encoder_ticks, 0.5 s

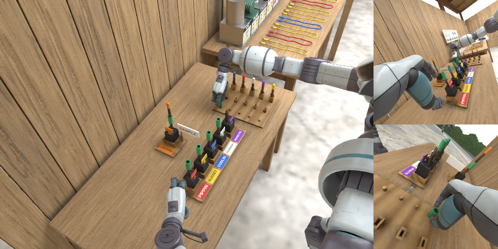R joints 67 37 -46 54 93 -84 -90, 773 -346 46, 0 0 -100, -5 100 0, 20, tips 22 30 153, 23 85 155, 9 54 93. L joints 6 84 -15 116 160 -25 -86, 540 319 215, 22 -52 -83, -59 60 -54, 68, tips 21 -14 153, 30 -102 155, 6 -102 155. Torso joints 520. Base. Camera 150 735 1242, 42 -52 -74, -82 -57 -7
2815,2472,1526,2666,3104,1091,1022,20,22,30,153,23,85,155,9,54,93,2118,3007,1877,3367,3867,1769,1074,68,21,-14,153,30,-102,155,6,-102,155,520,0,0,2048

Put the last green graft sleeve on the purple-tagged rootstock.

2814,2468,1526,2659,3102,1094,1016,0,22,41,153,24,70,154,9,54,91,2119,3007,1876,3367,3866,1769,1075,68,21,-14,153,30,-102,155,6,-103,154,520,0,0,2048
